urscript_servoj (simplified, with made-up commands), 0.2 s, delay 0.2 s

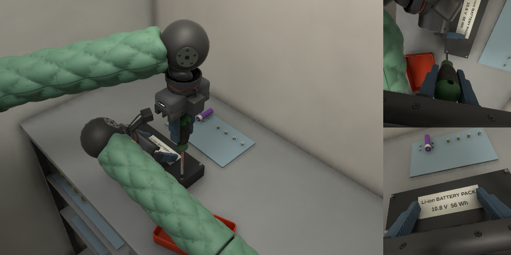R joints 36 19 -56 96 -10 -99 83, 828 -82 56, 61 -44 -65, -59 -81 0, 100. L joints 67 11 -73 91 66 -102 129, 742 -156 199, 0 0 -100, 81 -58 0, 31. Torso joints 844. Base. Camera 208 -237 698, 74 8 -67, 14 -99 4
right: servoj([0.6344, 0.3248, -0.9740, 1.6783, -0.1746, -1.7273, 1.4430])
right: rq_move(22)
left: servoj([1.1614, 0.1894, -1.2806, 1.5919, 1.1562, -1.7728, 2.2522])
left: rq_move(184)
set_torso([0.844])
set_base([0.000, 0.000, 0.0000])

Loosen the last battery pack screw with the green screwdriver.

right: servoj([0.6303, 0.3254, -0.9720, 1.6723, -0.1647, -1.7214, 1.4417])
left: servoj([1.2401, 0.1998, -1.3760, 1.5827, 1.2327, -1.6956, 1.3506])
left: rq_move(255)
set_torso([0.843])
set_base([0.000, 0.000, -0.0003])
